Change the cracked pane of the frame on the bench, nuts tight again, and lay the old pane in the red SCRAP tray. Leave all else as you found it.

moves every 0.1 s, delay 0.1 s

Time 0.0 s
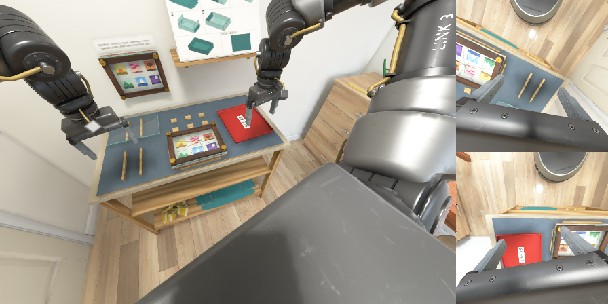C551 R530595368500600500416500445110e579495342 L409595328500600500416500445110e391515271 E467551

hold
R500503500 L500503500
R500509500e500509500 L500510500e500509500
R500518500e500518500 L500518500e500518500
R500522500e501523499 L500522500e500523499
R500518500e500519499 L500517500e500519499
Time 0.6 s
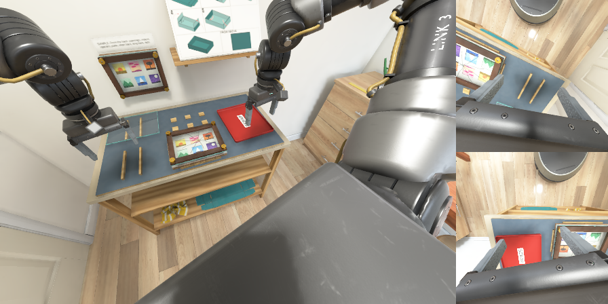C551 R530595368500600500416500445110e579496342 L409595329500600500416500445110e391515271 E467551

R500509500e500511499 L500509500
L500502499
hold
hold
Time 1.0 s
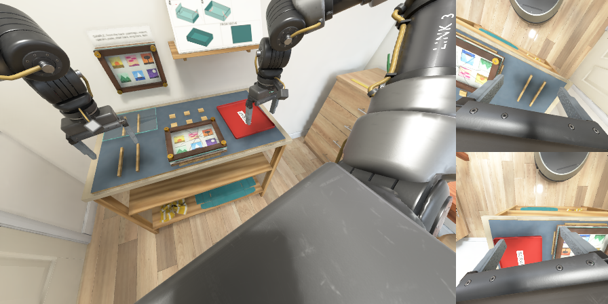C551 R530594368500600500416500445110e579495342 L409594329500600500416500445110e391515271 E467551

hold
hold
hold
R500500499
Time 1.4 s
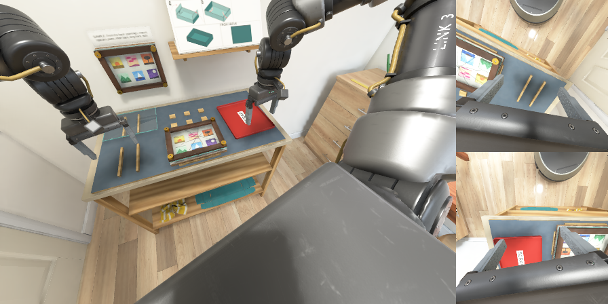C551 R530594368500600500416500445110e579495342 L409594328500600500416500445110e391515271 E467551

hold
hold
hold
B500500497
B500500488
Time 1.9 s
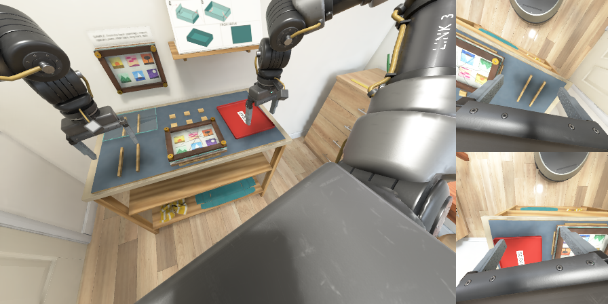C551 R530594368500600500416500445110e579495342 L409594328500600500416500445110e391515271 E467551

R500500500 B500500474
R502500500 L502500501 B500500458
B500500445
B500500434
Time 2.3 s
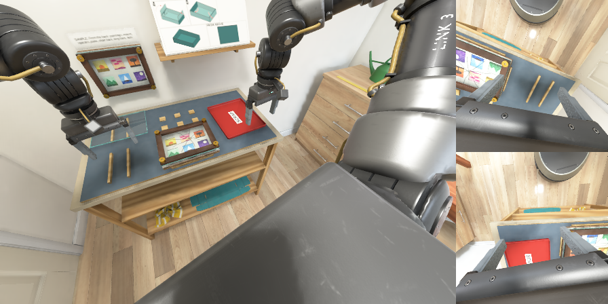C551 R530594368500600500416500445110e580495342 L410595329500600500416500445110e391515271 E467551

R502500500 B500500427
B500500424
L500499500 B500500423
B500500425
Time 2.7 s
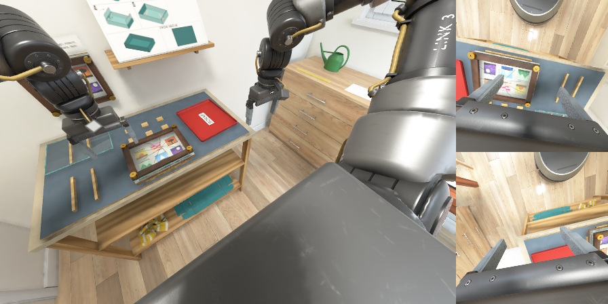C551 R530594368500600500416500445110e580495342 L410594329500600500416500445110e391515271 E467551

B500500431
L500500499 B500500439
B500500451
B500500464
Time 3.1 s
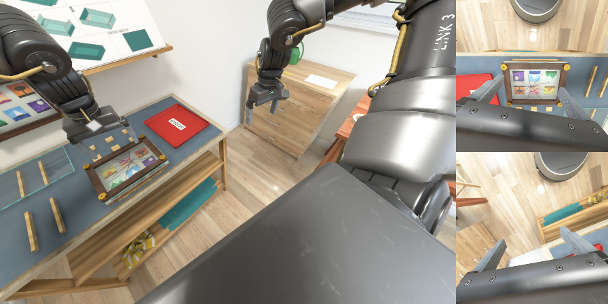C551 R530595368500600500416500445110e577495343 L410594329500600500416500445110e390515269 E467551

R498500499 L498500499 B500500481
B503500495
R497500500 L497501498 B512500509
B525500520
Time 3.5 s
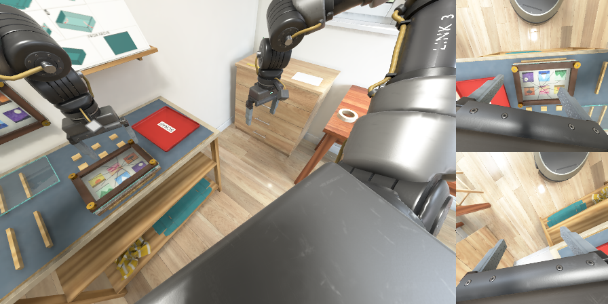C551 R530594368500600500416500445110e579495343 L409594329500600500416500445110e390515272 E467551

B539501530
R495502504 L496503504 B551502538
L496503503 B559502544
B564503546
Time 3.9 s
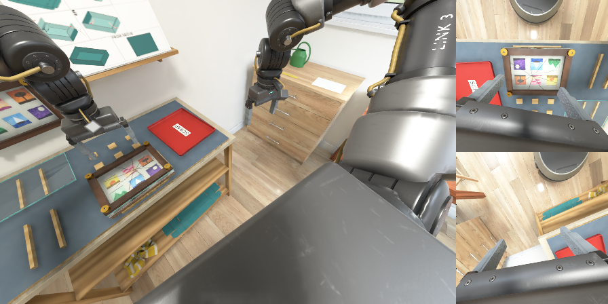C551 R529595368500600500416500445110e582495338 L409594328500600500416500445110e393515270 E467551

B565503547
L500498498 B563503546
B555502539
B546502534
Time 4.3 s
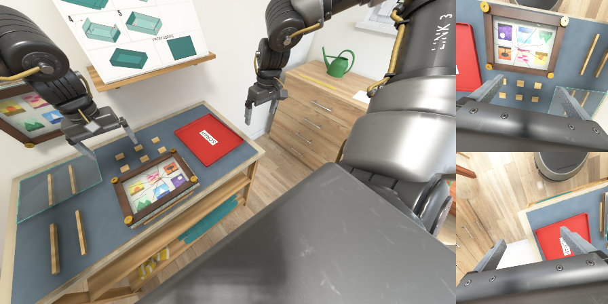C551 R529595368500600500416500445110e583495338 L409595328500600500416500445110e393515269 E467551

B534501524
R503498496 B520501514
R504498496 L504498498
hold
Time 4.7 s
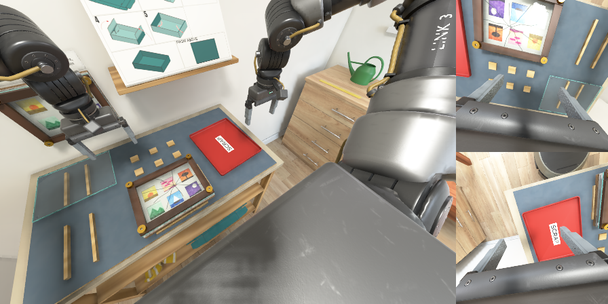C551 R530595367501600500416500445110e580495341 L409595328500600500416500445110e392515270 E467551

hold
hold
hold
B500500500 E501500
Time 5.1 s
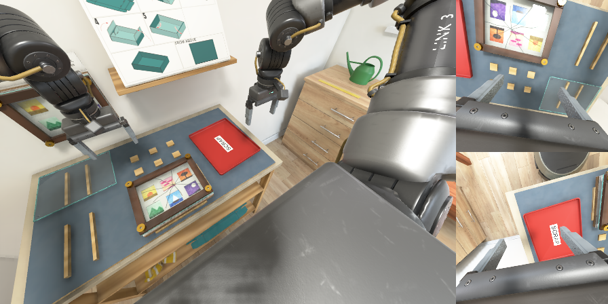C551 R530595368500600500416500445110e579495342 L409594328500600500416500445110e391515271 E467551

E516501
E545502
E578504
E603505
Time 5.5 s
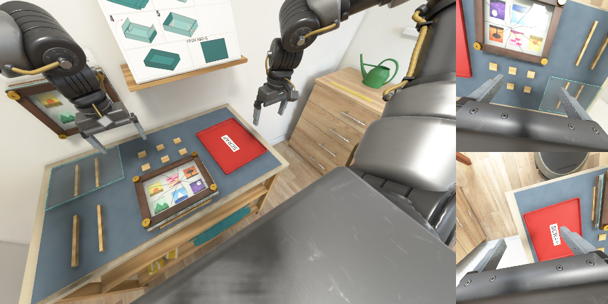C552 R548594362500600500410500457110e593495330 L423594340500600500410500457110e397515286 E475552

E608505
L500500500 E593504
E561502
hold
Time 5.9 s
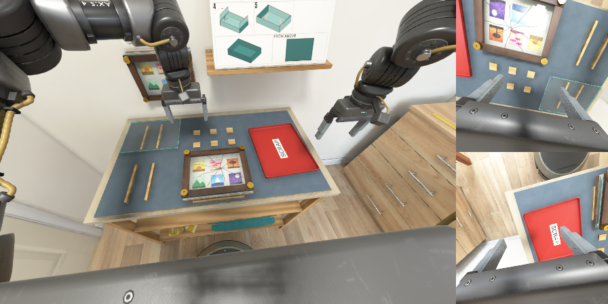C553 R592594336500600500400500493110e623495289 L468594360500600500400500493110e424514319 E496553

hold
hold
hold
hold
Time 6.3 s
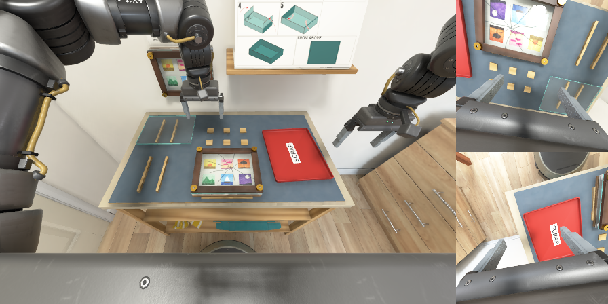C553 R600594329500600500400500500110e627495280 L477594362500600500400500500110e430514324 E500553

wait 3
R500500499500500501500
R500501499500501502500
R501501499501502503500e502499495
R501501499501502503500
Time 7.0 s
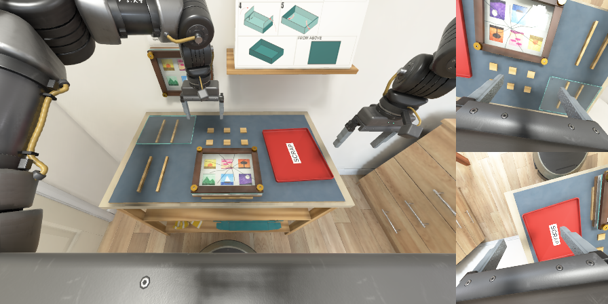C553 R600594328498600500400498501110e628495279 L478594362500600500400500500110e430514324 E500553

R501501498501503504500e503497491
R501502497501503506500e506499490
R501502498502504507500e507499487
R501502498503504508500e508500486
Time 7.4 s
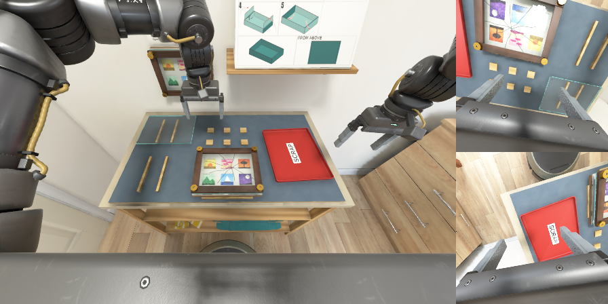C553 R600595328491600502401491505110e629494275 L478594362500600500400500500110e430514324 E500553

R501502497503504509500e509501485
R501502497503505510500e510501483
R500501497503505511500e510501482
R499501497504506513500e511503480
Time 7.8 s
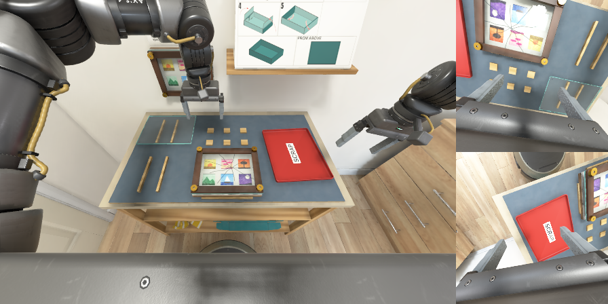C553 R600596327479597507403478511110e633495269 L477594362500600500400500500110e430514324 E500553

R499499497504506514500e511503478
R499499497505506515500e512505477
R499497497506507516500e513506476
R498496496506507517500e514507475
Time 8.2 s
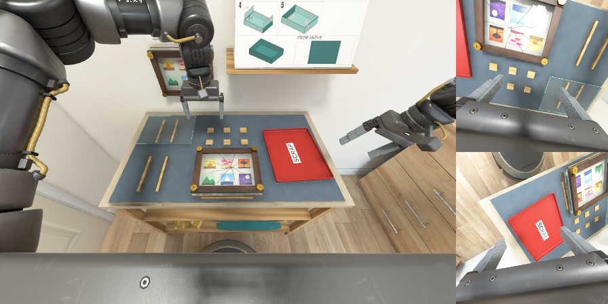C553 R600595326461591515410459516110e637496261 L477594362500600500400500500110e430514324 E500553

R497494496507507518500e514509474
R497492496508507519500e513511474
R497490497509507520500e514513473
R498487497509507520500e514515473
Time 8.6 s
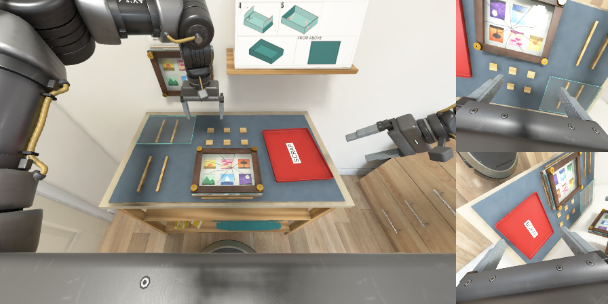C553 R599593325445579527423439519110e641499253 L477594362500600500400500500110e430514324 E500553

R498485496510507521500e514517473
R499483495511507522500e513518474
R499481494512507523500e513520475
R501479493513507523500e513523475
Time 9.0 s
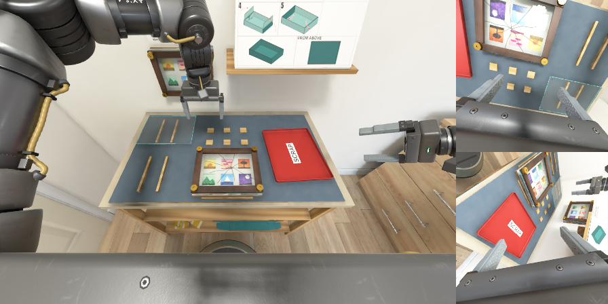C553 R599586323427553544448416514110e648507241 L477594362500600500400500500110e430514324 E500553

R502477491513507523500e512525476
R504476489514507523500e512528478
R506475488515507523500e511528480
R508475486516507523500e511531482
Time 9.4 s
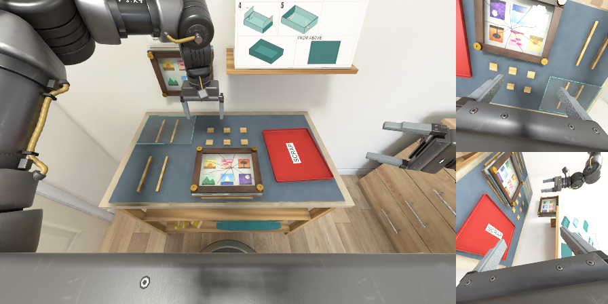C553 R600579319421524556473404504110e651514234 L477594362500600500400500500110e430515324 E500553

R510475483516507523500e510532485
R511475480516507522500e509532486
R513476477517507522500e508533489
R509481475516505521500e508536493
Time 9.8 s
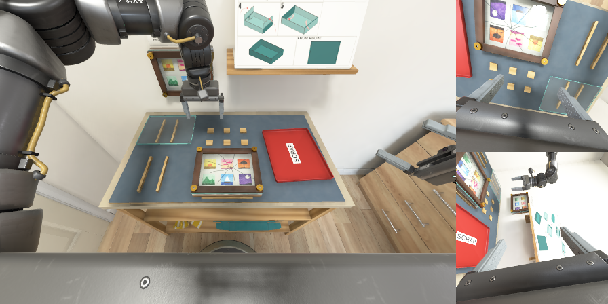C553 R604569313425489565501401484110e654525227 L477594362500600500400500500110e430515324 E500553

R484502476513499519500e510549505
R441528481508487513500e510559522
R405542480504476507500e509563534
R392536471504469503500
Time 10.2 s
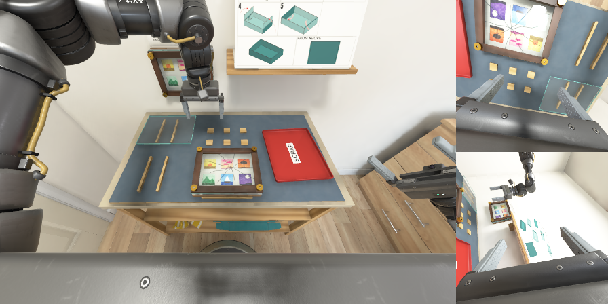C553 R592572305426463557524407471110e658542229 L477594362500600500400500500110e430514325 E500553

R394522457506466503500
R402510448508465504500
R413502450508464503500e489546550
R427500464507466498500e485536556
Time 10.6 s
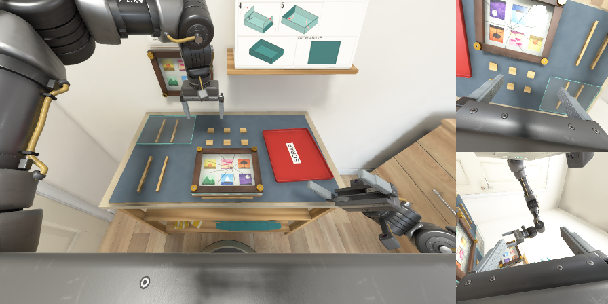C553 R554580289413455519541411477110e658563244 L477594362500600500400500500110e430514324 E500553

R440502479506470492500e482523558
R448506487507473488500e481513559
R455509487508476485500e478502559
R460512486510477482500e476493560
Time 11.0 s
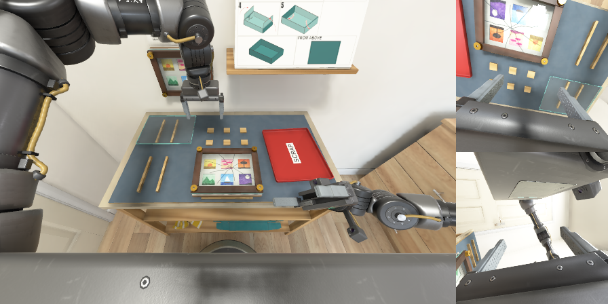C553 R529581279409465477539409486110e649575271 L477594362500600500400500500110e430514324 E500553

R465515486511479480500e475485558
R471518487513480479500e472478557
R478520489514482478500e471471552
R484523491516483477500e470466548
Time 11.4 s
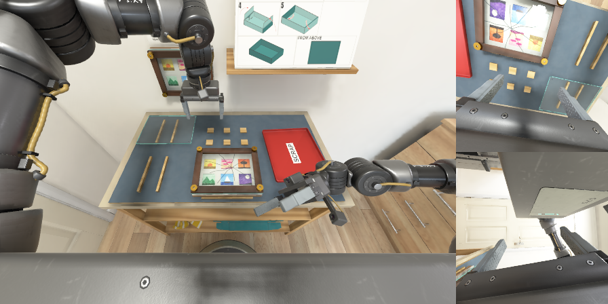C553 R519587275413490452521404480110e642570288 L477594362500600500400500500110e430514324 E500553

R490525495518485476500e469462543
R495526499519487476500e468458539
R500525504520488476500e467455534
R505524509520490477500e468452528
